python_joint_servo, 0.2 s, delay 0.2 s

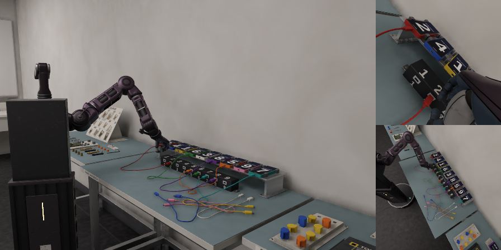R joints 149 44 92 116 -65 -49 -132, 125 -588 107, 0 -2 -100, 58 -82 2, 8, tips 15 25 91, 15 55 92, 6 36 62, -8 34 55, -18 33 50. Torso joints 648. Base. Camera -1610 -302 569, 96 -24 -17, -25 -97 1
arm.servo_j([2.605, 0.770, 1.599, 2.033, -1.133, -0.856, -2.302])
arm.gripper.move(0.008)
arm.move_thumb(0.015, 0.025, 0.091)
arm.move_index(0.015, 0.055, 0.092)
arm.move_middle(0.006, 0.036, 0.062)
arm.move_ring(-0.008, 0.034, 0.055)
arm.move_little(-0.018, 0.033, 0.050)
torso.move(0.648)
base.move(0.000, 0.000, 0.000)

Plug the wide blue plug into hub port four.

arm.servo_j([2.633, 0.849, 1.505, 1.877, -1.497, -1.097, -2.424])
arm.move_index(0.014, 0.055, 0.091)
arm.move_ring(-0.008, 0.035, 0.055)
arm.move_little(-0.017, 0.032, 0.050)
